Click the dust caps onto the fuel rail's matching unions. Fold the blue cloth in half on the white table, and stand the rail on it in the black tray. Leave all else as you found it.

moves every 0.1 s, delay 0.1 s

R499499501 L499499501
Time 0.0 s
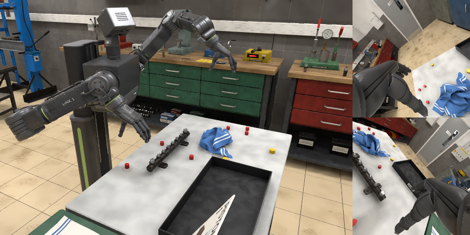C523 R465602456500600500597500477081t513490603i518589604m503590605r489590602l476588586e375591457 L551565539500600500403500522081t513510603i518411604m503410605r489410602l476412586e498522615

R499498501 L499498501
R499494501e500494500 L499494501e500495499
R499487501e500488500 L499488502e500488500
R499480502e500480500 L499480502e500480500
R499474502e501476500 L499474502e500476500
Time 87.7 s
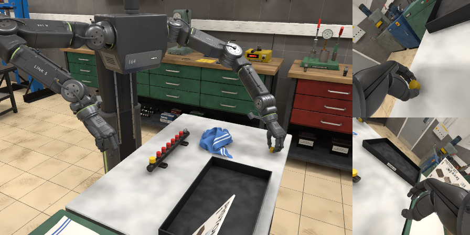C523 R447604434500600500584500446031t513518605i520561605m505561606r492534555l482533550e366520464 L606639504500600500458500591017t512475604i520445606m505445605r492466552l482467547e568555581

L495445502e512465520
L486451505500505501500i499507498m500504498r500500498l500500498e509471524
L475463509500511501500e506479525
L465480512500517501500
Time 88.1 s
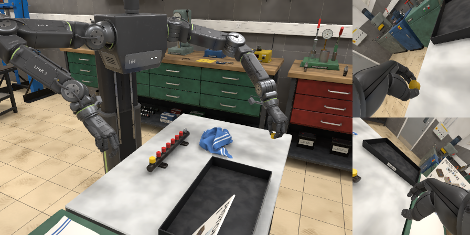C523 R447604434500600500584500446031t513518605i520561605m505561606r492534555l482533550e366520464 L600621506501600500465500594017t512475605i520446605m505446604r492466550l482467545e571544589

L459491514500520501500m500503499r500499498l500499498
L455497515500522501500
L454499515500523501500
L453499515500523501500
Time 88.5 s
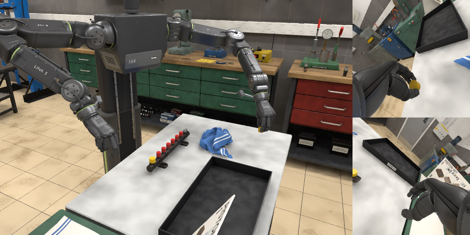C523 R447604434500600500584500446031t513518605i520561605m505561606r492534555l482533550e366520464 L587620510501600500487500599017t512475605i520446605m506446605r492465548l482466543e571542598

L453500515500522501500r500499499l500499499
L453500515500522501500e498498514
L453500515500522501500e499497510
L453500515500523501500
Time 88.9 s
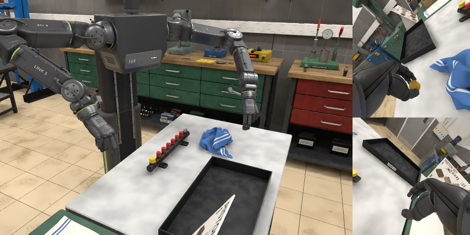C523 R447603434500600500584500446031t513518605i520561605m505561606r492534555l482533550e366520464 L572620516501600500513500599017t512475605i520446605m506446605r492464547l482465542e571541604

L453500515500523501500
L453500515500523501500
L454500515500522500500
L454500515500522500500
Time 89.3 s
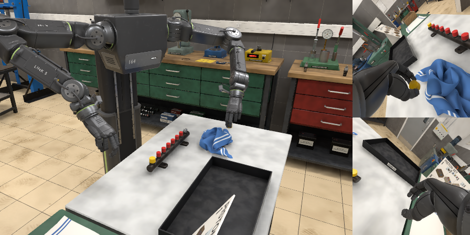C523 R447604434500600500584500446031t513518605i520561605m505561606r492534555l482533550e366520464 L556620521500600500539500592017t512475605i520446605m506446605r492464547l482465542e570541607

L453500515501522500500
L453500515501522501500
L453500515500522501500
L453500515500523501500e501502492
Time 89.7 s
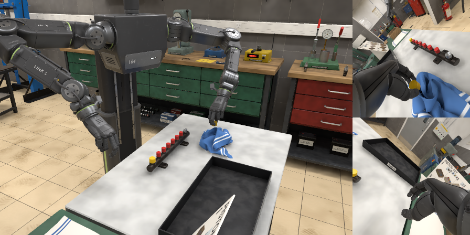C523 R447604434500600500584500446031t513518605i520561605m505561606r492534555l482533550e366520464 L540620526501600500562500579017t512475605i520446605m506446605r492464547l482465542e570542607

L453500515500523501500
L454499515500522501500
L455500515500522501500t502490497
L457502515500522500500
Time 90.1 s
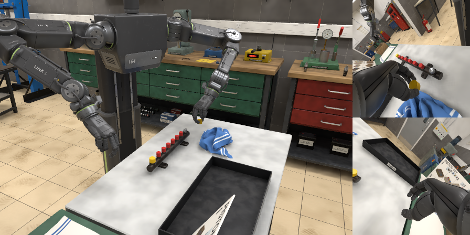C523 R447604434500600500584500446031t513518605i520561605m505561606r492534555l482533550e366520464 L524620531500600499581500559017t512475605i520446605m506446605r492464547l482465542e570543604

L462505513501520500500
L472512509500514500500
L483518506500507501500
L492516504
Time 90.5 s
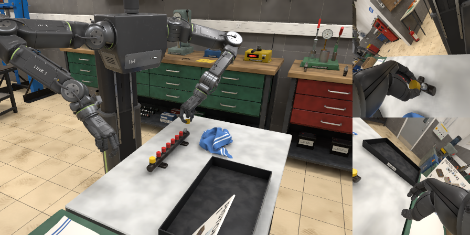C523 R447604434500600500584500446031t513518605i520561605m505561606r492534555l482533550e366520464 L513624535500600500590500543017t512475604i520446605m506446605r492464547l482465542e570547599

hold
L499502502500500500500
hold
hold
L500503499e501499495
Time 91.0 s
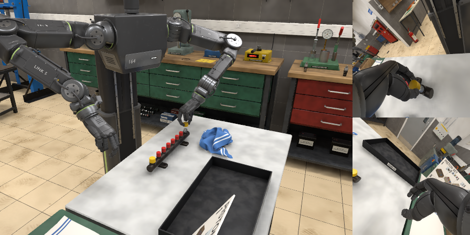C523 R447604434500600500584500446031t513518605i520561605m505561606r492534555l482533550e366520464 L513626535500600500591500542017t512475604i520446605m506446605r492464547l482465542e570548598

L500507499
L500509499
L499509500
L499508501
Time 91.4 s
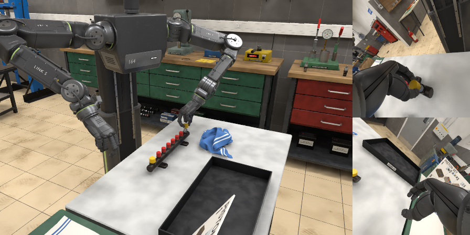C523 R447604434500600500584500446031t513518605i520561605m505561606r492534555l482533550e366520464 L513629535500600500591500542017t512475604i520446605m506446605r492464547l482465542e570549596

L499507501
L500505501
hold
hold
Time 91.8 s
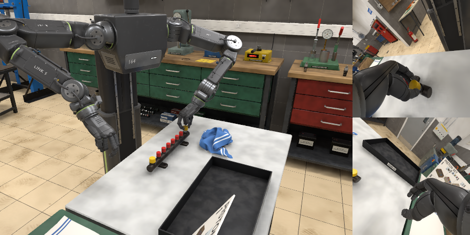C523 R447604434500600500584500446031t513518605i520561605m505561606r492534555l482533550e366520464 L512631535500600500591500542017t513475604i520446605m506446605r492464547l482465542e570550596

hold
L500503501t502488497i499507498m499505498l500500501
L500507501t502482494i499511497m499508497
L500510501t503479492i498512496m499509496
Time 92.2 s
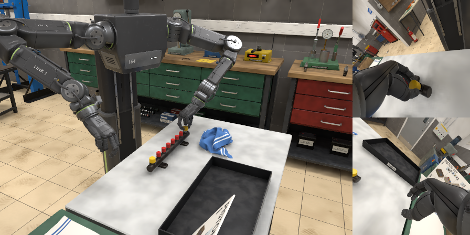C523 R447604434500600500584500446031t513518605i520561605m505561606r492534555l482533550e366520464 L512632535500600500591500542016t513475604i520446605m505446604r492464547l481465543e569551596

L500509501m500508497
L500507501i498512496
hold
hold
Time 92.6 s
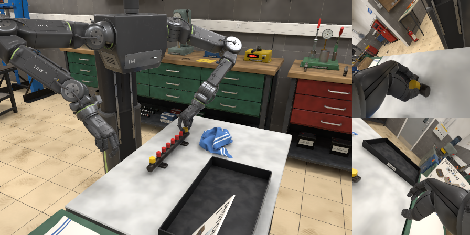C523 R447603434500600500584500446031t513518605i520561605m505561606r492534555l482533550e366520464 L512633535500600500591500542015t513475604i520447605m505448604r492464547l481465543e569552595

hold
L500502501t502485496i498508498m500504499r500499499l500500499
L500499501t501494499i499504499m500499501r500499498l500499498
L500496501t501496500i499503500r499500500l501500500
L500495501r500501502l501501502
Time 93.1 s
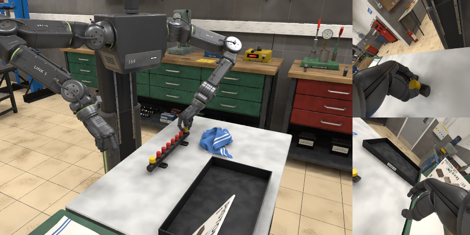C523 R447604434500600500584500446031t513518605i520561605m505561606r492534555l482533550e366520464 L512633535500600500591500542017t513476605i520446606m505446605r492464546l481464542e569551595

L500495501
Lt500495499r500501503l500501503
hold
hold
R511500512500498501500t500498500i500502500m500502500 L499496501t500496499i499504499
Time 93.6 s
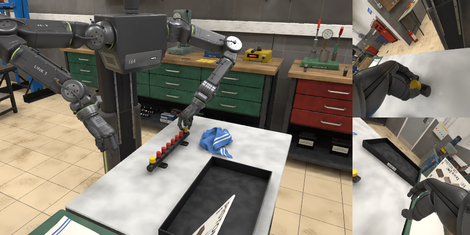C523 R447603434500600500584500446031t513518605i520561605m505561606r492534555l482533550e366520464 L513632535500600500591500542018t513476605i520445606m505445605r491465550l482466546e569551596

R523500523501497502500t500495500i500505500m500505500 L499493501t500499500i500501500m500501500
R536500535502496503500 L499488501t500501500i500499500m500499500r500500499l500500499
R542500542502496503500 L501482501t500501500i500499500
R546500546502496504500 L504471502500499500500t500502500i500497500m500497500
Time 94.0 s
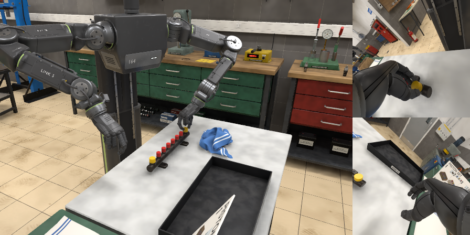C523 R457604443497600502586504449040t513513605i520566605m505566606r492534555l482533550e367538463 L513629535500600500591500542020t513477605i520444606m505445605r491465549l481466545e570549597

R548500547502495504500 L508462503501496500500t500507500i500493500m500492500r500501502l500500501
R549499547502495504500e550571496 L515465505501490500500t500510499i500490499m500489500r500501504l500500502e502478521
R549499547502495504500e558549489 L520476506502484499500m500492500r500500503l501501504
R549499547502495504500e563531485 L525486507503480499500i500496499r500500503
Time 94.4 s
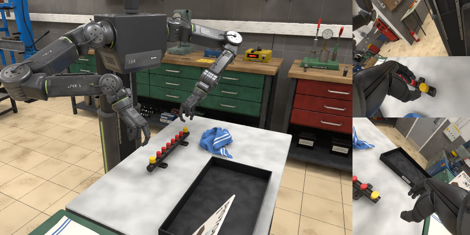C523 R475604459492600504588509454040t513513605i520566605m505566606r492534555l482533550e382564462 L517617535501600501586499551038t513485605i520435606m505435605r491466552l481466547e571542604

R549499547502495504500e567515480 L528491507503479499500
R549499547502495504500e571494473 L529492508503478499500r500500502l500500501
R547499545502495504500e573479472 L530493508502478499500r500500502l500500501
R539499538501496503500e565474478 L530492508503478499500
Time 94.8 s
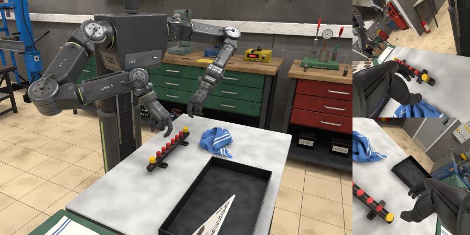C523 R492604475486599506590515460040t513513605i520566605m505566606r492534555l482533550e407565453 L527614538501600505569496572041t513487604i520434605m505434605r492466555l482467549e569539614

R530500530501497502500e552478487 L530493507503479499500
R517500518e531487494 L529492507503478499500
R507499508 L529492507502478498500
R501499502501500500500 L528492507502478498500
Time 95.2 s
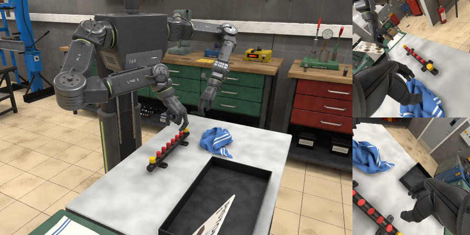C523 R501604483484599506591517462040t513513605i520566605m505566606r492534555l482533550e421560450 L537612540500600508551493586041t513487604i520434605m505434605r492466555l482467550e566536622

L528492507503479498500
L529492507503479499500
L530492507503478499500
L530493507503478498500
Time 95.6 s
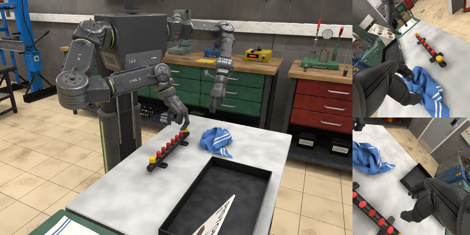C523 R501604483484598506591518462040t513513605i520566605m505566606r492534555l482533550e421560450 L549609543499599511523489597041t513487604i520434605m505434605r492466555l482467550e563534628

L530493507503478498500
L529492507503478498500
L529492507503478498500
L529492507503479498500
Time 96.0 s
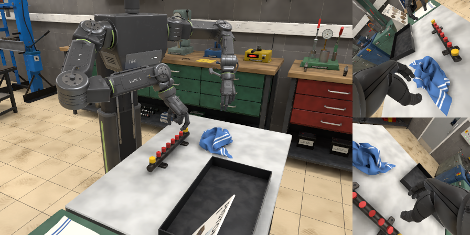C523 R501604483484598506591518462040t513513605i520566605m505566606r492534555l482533550e421560450 L558607545497599514500486599041t513487604i520434605m505434605r492466555l482467550e561533631

L529492507502479498500
L525493506502482499500
L519494505502485499500
L511497503
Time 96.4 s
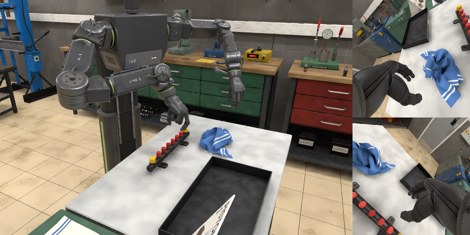C523 R501604483484598506591518462040t513513605i520566605m505566606r492534555l482533550e421560450 L568604547495599516476483596041t513487604i520434605m505434605r492466555l482467550e561532633

hold
L500499500500499499500
hold
hold
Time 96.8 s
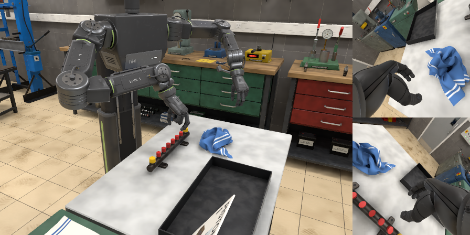C523 R501604483484598506591518462040t513513605i520566605m505566606r492534555l482533550e421560450 L571604547495598517470483594041t513487604i520434605m505434605r492466555l482467550e561532633

hold
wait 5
B499499504
B498496516
L498499500 B496492533
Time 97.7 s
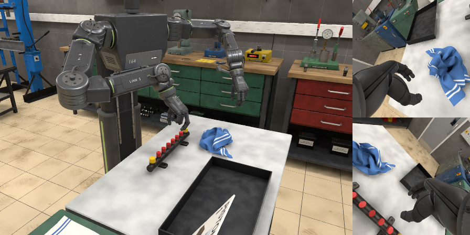C523 R501604483484598506591518463040t513513605i520566605m505566606r492534555l482533550e422560449 L571604548495598517469483594041t513487604i520434605m505434605r492466555l482467550e559532634

B494489550
B492486561
B491485567
B491485567
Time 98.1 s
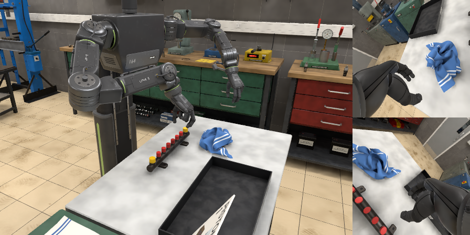C523 R508604491483598504596518477040t513513605i520566605m505566606r492534555l482533550e436560445 L567604565492598515456483588041t513487604i520434605m505434605r492466555l482467550e540532651

B492486562
B493488552
R499500499 B495491537
B497496519
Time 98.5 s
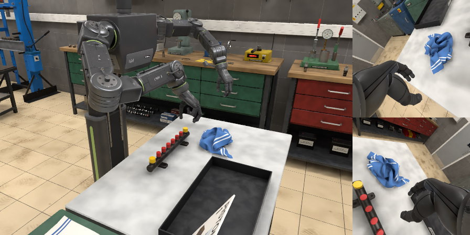C523 R514604501482598501598518494040t513513605i520566605m505566606r492534555l482533550e450560444 L559604584490599514442483579041t513487604i520434605m505434605r492466555l482467550e521532663

hold
hold
hold
hold
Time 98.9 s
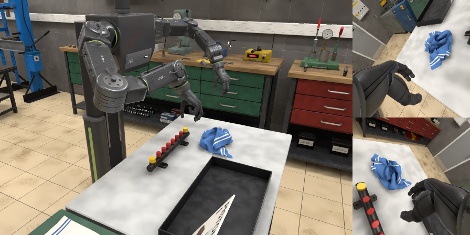C523 R514604502482598501598518495040t513513605i520566605m505566606r492534555l482533550e450560444 L558604586490598514440483578041t513487604i520434605m505434605r492466555l482467550e520532663

hold
R506504499500495499500e504495499 L504505488498503499500
R515508499501490498500e507491499 L511512476496507498500
R525513499501485497500e510492501 L519519463495511497500
